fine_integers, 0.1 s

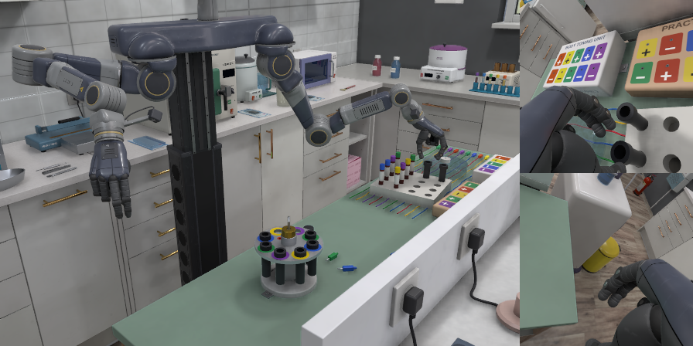R 379 -439 246, 0 0 -100, 92 -39 0, 45, tips 15 17 124, 24 77 125, 7 77 126, -10 40 66, -21 39 60. L 404 626 118, 0 0 -100, -65 -76 0, 37, tips 15 -21 124, 24 -73 125, 7 -72 126, -10 -41 66, -21 -39 60. Base. Camera 1278 -729 677, -75 54 -38, 59 80 -2
37882,-43894,24592,-26203,-17307,-26,4524,1505,1681,12411,2370,7673,12500,682,7735,12569,-967,4028,6631,-2106,3867,6005,40437,62645,11823,-29480,10812,-61,3698,1472,-2078,12447,2397,-7306,12548,662,-7246,12559,-968,-4056,6638,-2103,-3868,5967,0,0,0

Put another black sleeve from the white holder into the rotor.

37888,-43865,24602,-26204,-17308,-19,4572,1519,1669,12411,2374,7678,12498,679,7730,12572,-970,4035,6635,-2082,3860,6006,40429,62618,11379,-29477,10818,-58,3694,1485,-2056,12448,2395,-7312,12545,659,-7251,12555,-971,-4054,6590,-2079,-3871,5972,-5,-7,0
